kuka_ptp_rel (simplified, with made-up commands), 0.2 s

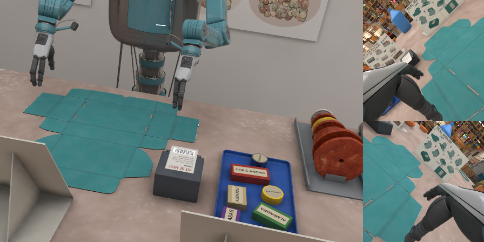R joints 56 22 -30 73 27 -77 20, 650 -248 112, -7 0 -100, 100 0 -7, 96, tips 15 -12 123, 21 106 124, 4 106 125. L joints 54 13 -22 73 16 -82 17, 649 212 115, -6 0 -100, -100 0 6, 96, tips 15 12 123, 21 -106 124, 4 -106 125. Torso joints 297. Base. Camera 1910 324 747, -87 -6 -50, -14 98 12

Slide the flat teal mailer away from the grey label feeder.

R: PTP_REL {A1 4.71, A2 -5.38, A3 -1.32, A4 -15.38, A5 -0.95, A6 7.72, A7 -3.41}
L: PTP_REL {A1 4.56, A2 -1.75, A3 0.13, A4 -15.04, A5 0.74, A6 9.08, A7 -3.79}
